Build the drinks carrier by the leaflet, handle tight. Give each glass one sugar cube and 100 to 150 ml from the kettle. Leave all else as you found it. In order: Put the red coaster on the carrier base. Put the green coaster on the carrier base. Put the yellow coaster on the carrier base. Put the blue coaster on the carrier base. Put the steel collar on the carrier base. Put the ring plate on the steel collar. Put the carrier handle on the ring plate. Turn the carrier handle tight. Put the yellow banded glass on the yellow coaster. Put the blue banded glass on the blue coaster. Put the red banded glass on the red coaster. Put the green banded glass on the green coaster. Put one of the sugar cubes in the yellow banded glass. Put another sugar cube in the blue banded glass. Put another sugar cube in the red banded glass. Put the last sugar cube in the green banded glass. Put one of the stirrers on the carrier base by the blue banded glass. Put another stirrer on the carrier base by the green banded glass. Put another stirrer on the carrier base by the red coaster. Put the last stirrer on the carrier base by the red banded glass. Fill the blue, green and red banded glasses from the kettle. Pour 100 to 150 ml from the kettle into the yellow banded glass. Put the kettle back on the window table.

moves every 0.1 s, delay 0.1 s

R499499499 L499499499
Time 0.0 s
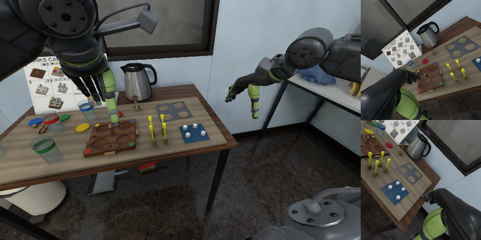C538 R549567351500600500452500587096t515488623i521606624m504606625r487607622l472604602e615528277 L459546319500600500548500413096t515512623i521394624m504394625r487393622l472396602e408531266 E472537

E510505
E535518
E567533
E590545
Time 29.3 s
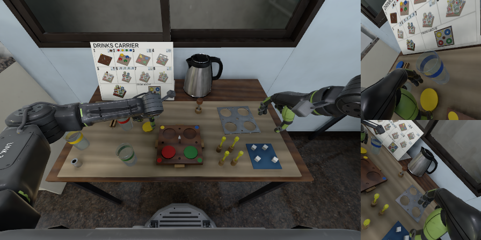C552 R572593321500600501473499596060t515509624i524584625m506584625r490541566l478539559e632552243 L460634349500600500572500430068t515494624i524411625m507411625r490459566l479461559e408574300 E500552

hold
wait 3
L498499499
hold
hold
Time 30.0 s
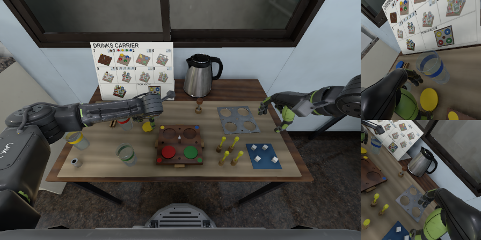C552 R572593321500600501473499596060t515509624i524584625m506584625r490541566l478539559e632552243 L459634349500600500572500430068t515494624i524411625m507411625r490459566l479461559e408574300 E500552

hold
L499502499
L499505499
L500509499
L500512498
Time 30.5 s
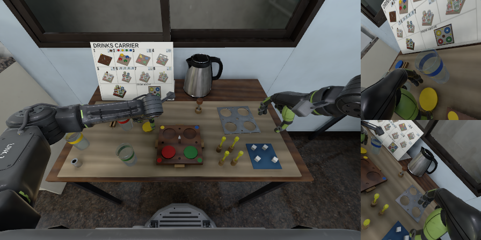C552 R572593321500600501473499596060t515509624i524584625m506584625r490541566l478539559e632552243 L459636349500600500572500430068t515494624i524411625m507411625r490459566l479461559e408575299 E500552

L499513498
L499511499
L499507500
L499503499
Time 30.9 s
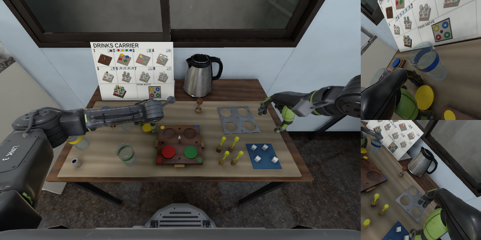C552 R572593321500600501473499596060t515509624i524584625m506584625r490541566l478539559e632552243 L459641349500600500572500430068t515494624i524411625m507411625r490459566l479461559e409578299 E500552

hold
hold
Lt500493500i500507500m500506500
L500501499i500512500m500511500
Li500506500
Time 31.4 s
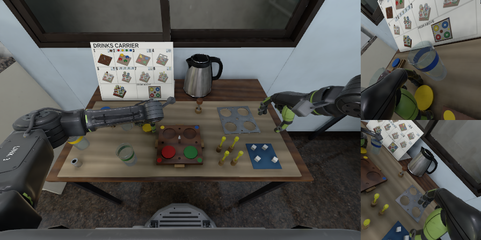C552 R572593321500600501473499596060t515509624i524584625m506584625r490541566l478539559e632552243 L459641349500600500572501430066t515493624i524413625m507412625r490459566l479461559e409578299 E500552

Lt500495500i500505500m500505500
Lt500495500m500503500
Lt500497500i500501500m500501500
Lt501492500i500504500m500504500r500500498l500500499
Lt501487499i499506500m500506499r500500497l500500497
Lt501486499i499507500m500507499l501500497
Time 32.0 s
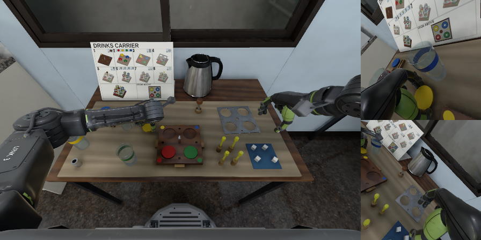C552 R572593321500600501473499596060t515509624i524584625m506584625r490541566l478539559e632552243 L460641350500600500572500430052t515488624i524422625m507421625r490459565l479460559e409578299 E500552

Lt501485498i499508499m499509498r500500497
Lr500500497l501499498
Li500508499m500509498l500500498
Lr500500497l500500498
L499501498t500485498l500500498
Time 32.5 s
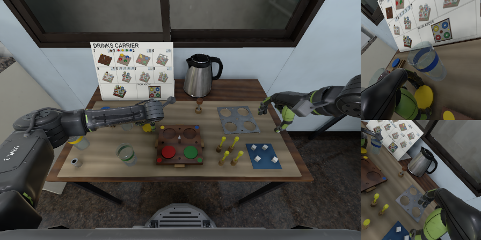C552 R572593321500600501473499596060t515509624i524584625m506584625r490541566l478539559e632552243 L460641350500600501572500430050t515487624i524422625m506422625r490459561l479460555e409578299 E500552

L499498498
L499494498i499508499r500499497l500499498e499494502
L499487499
L499480499
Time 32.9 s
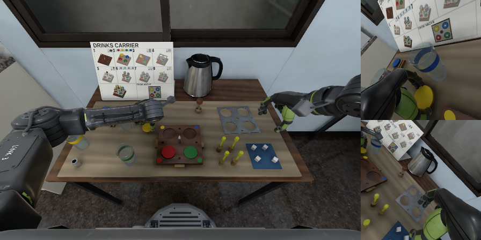C552 R572593321500600501473499596060t515509624i524584625m506584625r490541566l478539559e632552243 L459640349500600500572500430050t515487624i524423625m507422625r490459558l479459552e409577299 E500552

L499474499
L499470499r499499499l500499499
L500467499
L500466499e498482504
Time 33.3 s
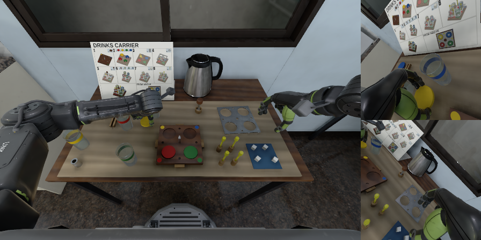C552 R572593321500600501473499596060t515509624i524584625m506584625r490541566l478539559e632552243 L460628349500600500572500430050t515487624i524423625m507422625r490458556l478459551e407572300 E500552

L500466499500501500500
L500469498500502500500
L503475497500505500500
L506483497500509500500
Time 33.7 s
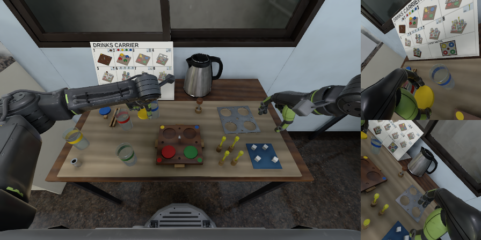C552 R572593321500600501473499596060t515509624i524584625m506584625r490541566l478539559e632552243 L460614349500600500570500428050t515487624i524423625m507422625r490458556l478458551e406565301 E500552

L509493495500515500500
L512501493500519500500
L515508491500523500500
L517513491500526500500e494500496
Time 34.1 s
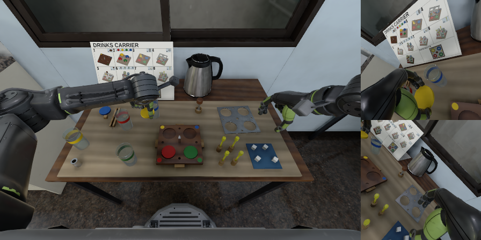C552 R572593321500600501473499596060t515509624i524584625m506584625r490541566l478539559e632552243 L465612347500600500550500414050t515487624i524423625m507422625r490458556l478458551e405563300 E500552

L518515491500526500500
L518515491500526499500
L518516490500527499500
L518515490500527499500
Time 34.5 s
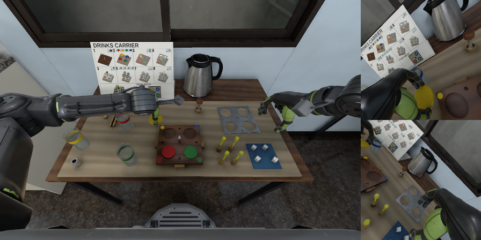C552 R572593321500600501473499596060t515509624i524584625m506584625r490541566l478539559e632552243 L473620343500600500512500401050t515487624i524423625m507422625r490458556l478458551e402565298 E500552

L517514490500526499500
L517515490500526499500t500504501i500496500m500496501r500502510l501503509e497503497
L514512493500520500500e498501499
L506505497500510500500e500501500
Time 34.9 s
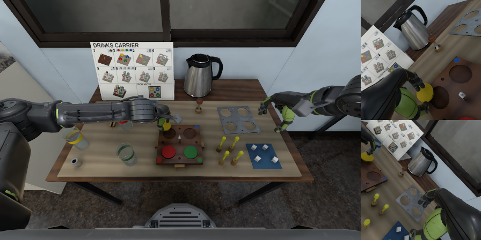C552 R572593321500600501473499596060t515509624i524584625m506584625r490541566l478539559e633552243 L481627339500600500473500404036t515478624i523427625m506426624r490460561l479461555e400567297 E500552

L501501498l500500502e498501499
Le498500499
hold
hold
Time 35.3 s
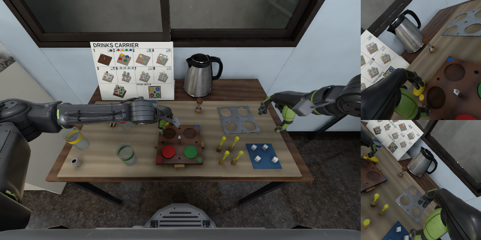C552 R572593321500600501473499596060t515509624i524584625m506584625r490541566l478539559e632552243 L483627339500600500468500405045t515483624i523423625m506423625r490460566l479461560e400567297 E500552

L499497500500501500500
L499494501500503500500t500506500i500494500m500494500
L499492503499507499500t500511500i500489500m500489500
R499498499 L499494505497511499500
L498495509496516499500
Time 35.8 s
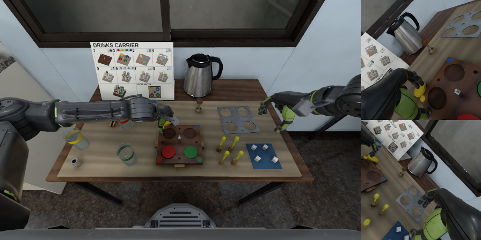C552 R572593321500600501473499596060t515509624i524584625m506584625r490541566l478539559e632552243 L482626340500600499463499407056t515488624i523418625m506418625r490460566l479461560e399566296 E500552

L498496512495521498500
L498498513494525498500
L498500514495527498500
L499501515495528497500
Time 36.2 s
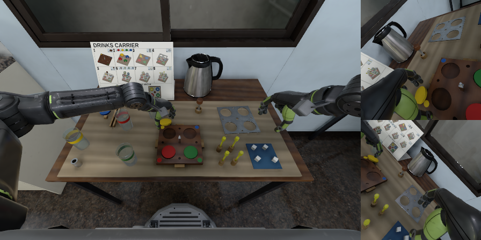C552 R572593321500600501473499596060t515509624i524584625m506584625r490541566l478539559e633552243 L482625344500600491437493423066t515494624i523413625m506412625r490460566l479461560e398562296 E500552

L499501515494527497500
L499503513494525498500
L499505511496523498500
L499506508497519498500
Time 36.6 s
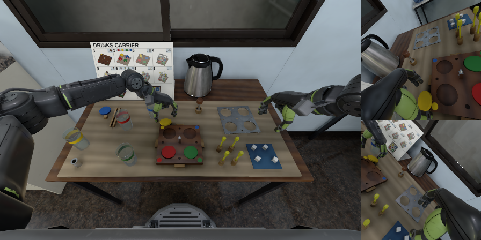C552 R572593321500600501473499596060t515509624i524584625m506584625r490541566l478539559e633552243 L482626351498598482412490454067t515494624i523413625m506412625r490460566l479461560e405564300 E500552

L499506506498513498500
L499506503499508499500
L499505501
L499502499500501500500
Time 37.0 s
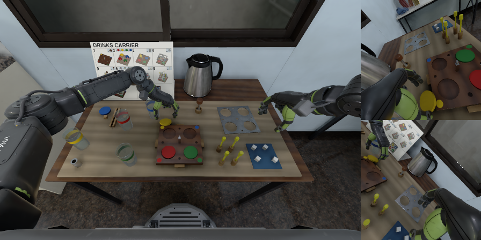C552 R572593321500600501473499596060t515509624i524584625m506584625r490541566l478539559e632552243 L481629354497598479404491474067t515494624i523413625m506412625r490460566l479461560e412569303 E500552

hold
hold
L498502500500500501500
L497506500
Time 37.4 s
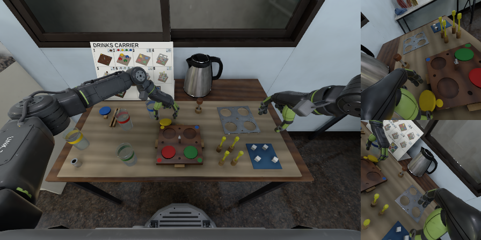C552 R572593321500600501473499596060t515509624i524584625m506584625r490541566l478539559e632552243 L481630354496598479404491475067t515494624i523413625m506412625r490460566l479461560e412569303 E500552

L497511499
L496515500
R499499499 L497514500500500500500
L499512499e504503501
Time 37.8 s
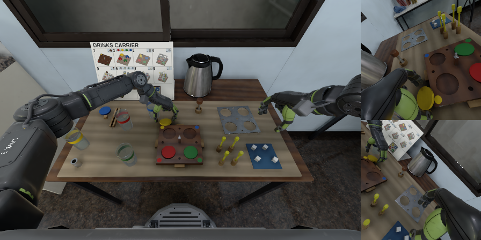C552 R572593321500600501473499596060t515509624i524584625m506584625r490541566l478539559e632552243 L480636354495598479404490475067t515494624i523413625m506412625r490460566l479461560e413572303 E500552

L500508499
L499503500
hold
L499499499
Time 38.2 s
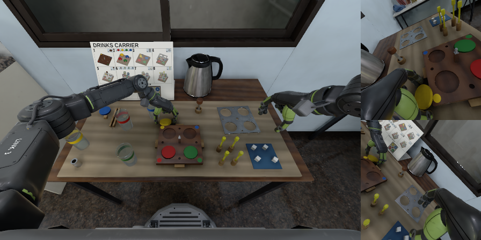C552 R572593321500600501473499596060t515509624i524584625m506584625r490541566l478539559e632552243 L480639354495598479404490475067t515494624i523413625m506412625r490460566l479461560e414573303 E500552

Lt500494500i500506500m500506500
Lm500511500
Li500506500m500506500
Lt500496500i500506500m500505500
Lt501500500i500500501m500500501
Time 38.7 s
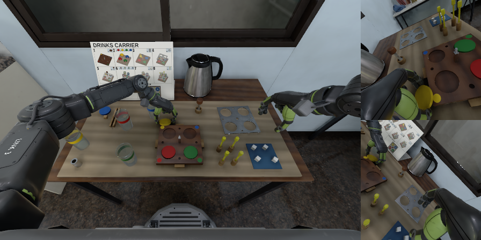C552 R572593321500600501473499596060t515509624i524584625m506584625r490541566l478539559e632552243 L480639354495598479404490475055t515489624i523419625m506420625r490460566l479461560e414573303 E500552

Lt500495500i500501501m500503500r500500499l500500499
Lt501489499i500504500m500506499r500500497l501500497
Lt500485499i500506499m500507498
Lt500487499m500508498r500500497l501499497
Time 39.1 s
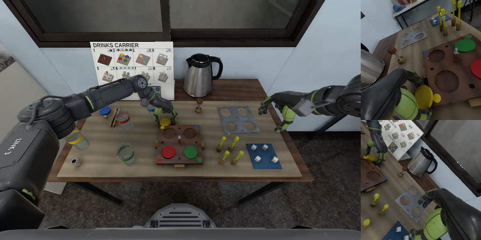C552 R572593321500600501473499596060t515509624i524584625m506584625r490541566l478539559e632552243 L480639354495598479404490475052t515487624i524421626m506420625r490460564l479461558e414573303 E500552

Lt500485498i499507499m500510498r500500497l501499497
hold
Lr500500497l500500498
Lr500499497l500500498
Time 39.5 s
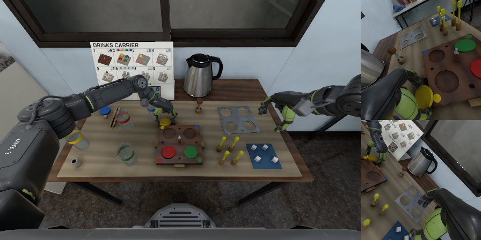C552 R572593321500600501473499596060t515509624i524584625m506584625r490541566l478539559e632552243 L480639354495598479404490475051t515487624i524422625m507421625r490460561l479460555e414573303 E500552

hold
L499497499r500499498l500499498
L499495498501500500500
L500492498503500500500
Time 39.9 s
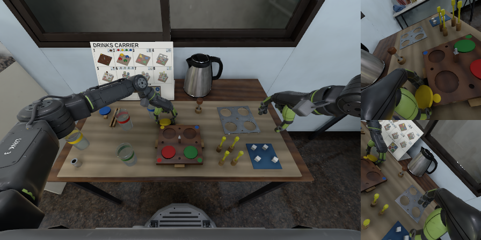C552 R572593321500600501473499596060t515509624i524584625m506584625r490541566l478539559e632552243 L480638354495598479404490475051t515487624i524422625m507421625r490459558l479460552e414573303 E500552

L500490497506500500500r500499499l500499499
L500489495510500500500
L500490492513500500500
L501491492515500500500r500499499
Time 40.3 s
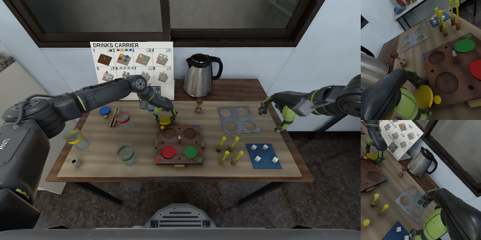C552 R572593321500600501473499596060t515509624i524584625m506584625r490541566l478539559e632552243 L480634353495599490404492474051t515487624i523422625m507421625r490458557l478459551e409570301 E500552

L501492491516500501500
L503493488514500500500
L504494485512500500500
L506495481508500500500e490492495
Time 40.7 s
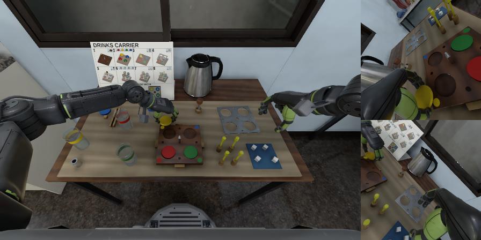C552 R572593321500600501473499596060t515509624i524584625m506584625r490541566l478539559e632552243 L482632350494599512404498473051t515487624i523422625m507421625r490457556l478458551e401567297 E500552

L507497478504500500500e494495497
L508500477502500500500
L508502477
L505504482
